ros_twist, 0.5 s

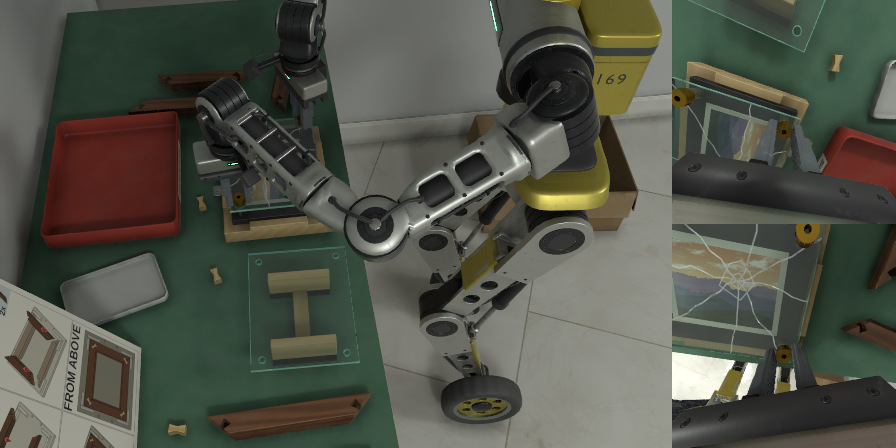R 422 -17 934, 0 0 -100, 50 -86 0, 22. L 523 175 935, 0 0 -100, 97 24 0, 20. Base. Camera 359 919 1834, 0 -61 -80, -100 0 0

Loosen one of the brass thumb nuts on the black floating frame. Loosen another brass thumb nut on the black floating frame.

right_twist: {linear: {x: 0.000, y: 0.000, z: 0.001}, angular: {x: 0.00, y: 0.00, z: 0.05}}
right_gripper: {position: 0.028}
left_twist: {linear: {x: 0.000, y: -0.001, z: 0.000}, angular: {x: 0.00, y: 0.00, z: 0.03}}
left_gripper: {position: 0.028}
cmd_vel: {linear: {x: 0.000, y: 0.000}, angular: {z: 0.000}}
